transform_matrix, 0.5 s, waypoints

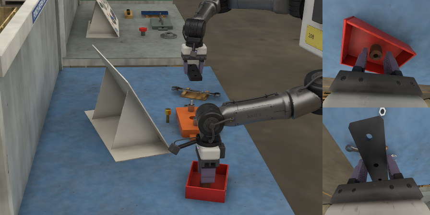R 473 -286 126, 0 0 -100, 98 -20 0, 50. L 669 368 43, 0 0 -100, -21 -98 0, 42. Base. Camera 1174 1531 787, -27 -88 -39, -96 29 2
right matrix: 0.201 0.980 -0.001 0.473 0.980 -0.201 -0.003 -0.286 -0.003 0.000 -1.000 0.126; gripper: 0.050
left matrix: 0.979 -0.206 -0.005 0.669 -0.206 -0.979 -0.001 0.368 -0.004 0.002 -1.000 0.043; gripper: 0.042
base: 0.000 0.000 0.000

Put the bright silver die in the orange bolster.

right matrix: 0.203 0.979 0.001 0.474 0.979 -0.203 -0.002 -0.285 -0.002 0.001 -1.000 0.129; gripper: 0.040
left matrix: 0.979 -0.205 0.000 0.633 -0.205 -0.979 0.001 0.299 0.000 -0.001 -1.000 0.090; gripper: 0.054
